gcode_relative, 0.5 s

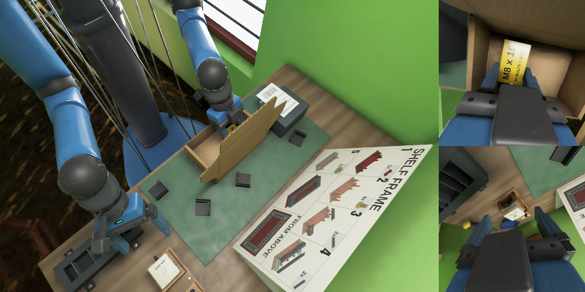R 491 -287 111, 51 -4 -86, 36 92 17, 94. L 410 89 45, 34 5 -94, 2 -100 -4, 52. Base. Camera 650 -206 730, -31 30 -90, 69 72 1

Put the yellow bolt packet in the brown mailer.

T2 G91 G1 X0.5 Y0.1 Z-8.3 A0.1 B-0.5 C0.1 S66.1
